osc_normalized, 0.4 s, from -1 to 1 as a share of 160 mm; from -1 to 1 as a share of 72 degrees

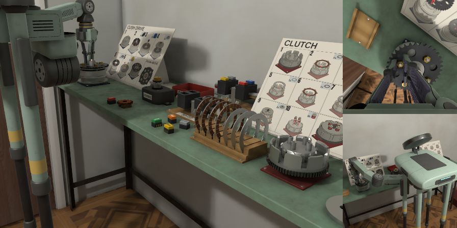R 530 488 108, 0 0 -100, 54 -84 0, 13. Base. Camera -90 -1032 356, 57 76 -31, 81 -59 1

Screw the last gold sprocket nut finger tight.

[0.004, 0.004, -0.006, -0.002, 0.004, -0.713, 1.00, 0.000, 0.000, 0.000]
